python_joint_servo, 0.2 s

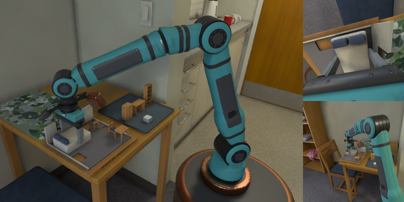R joints -59 17 96 0 68 138, 438 637 803, 0 -1 -100, 98 20 0, 85. Camera -316 978 1395, 61 -63 -48, -70 -72 5
arm.servo_j([-1.037, 0.289, 1.672, -0.005, 1.180, 2.411])
arm.gripper.move(0.085)

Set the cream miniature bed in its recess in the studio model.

arm.servo_j([-1.036, 0.287, 1.676, 0.001, 1.173, 2.407])
arm.gripper.move(0.100)
